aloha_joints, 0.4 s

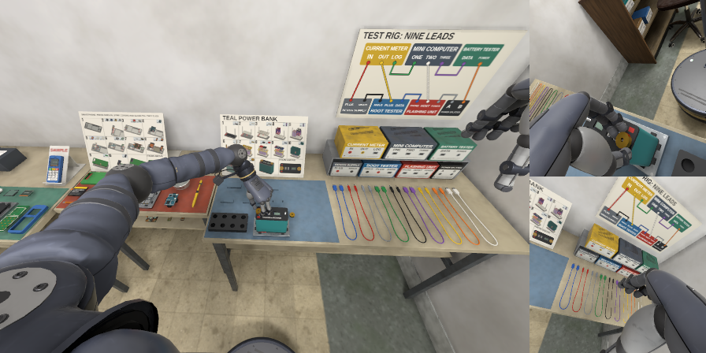R joints 113 53 -69 120 -93 102 -114, 444 -192 560, 0 0 -100, 100 0 0, 96, tips 15 -12 123, 21 106 124, 4 106 125, -13 107 122, -28 104 102. L joints 62 40 -79 69 110 -73 -92, 526 199 123, 0 0 -100, 34 94 0, 21, tips 15 -30 124, 24 -65 125, 7 -65 125, -10 -42 56, -21 -42 51. Torso joints 879. Base. Camera 126 28 740, 66 24 -71, 34 -94 0
[1.074, 0.693, -1.378, 1.203, 1.927, -1.270, -1.598, 0.21, 0.015, -0.030, 0.124, 0.024, -0.065, 0.125, 0.007, -0.065, 0.125, -0.010, -0.042, 0.056, -0.021, -0.042, 0.051, 1.971, 0.919, -1.211, 2.100, -1.617, 1.785, -1.992, 1.00, 0.015, -0.012, 0.123, 0.021, 0.106, 0.124, 0.004, 0.106, 0.125, -0.013, 0.107, 0.122, -0.028, 0.104, 0.102, 0.879, 0.000, 0.000, 0.000]

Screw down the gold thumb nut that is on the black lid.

[1.029, 0.909, -1.442, 1.565, 1.666, -0.732, -0.725, 0.26, 0.015, -0.027, 0.124, 0.024, -0.067, 0.125, 0.007, -0.067, 0.126, -0.010, -0.041, 0.060, -0.021, -0.039, 0.057, 1.971, 0.919, -1.211, 2.100, -1.618, 1.785, -1.992, 1.00, 0.015, -0.012, 0.123, 0.021, 0.106, 0.124, 0.004, 0.106, 0.125, -0.013, 0.107, 0.122, -0.028, 0.104, 0.102, 0.880, 0.000, 0.000, 0.000]
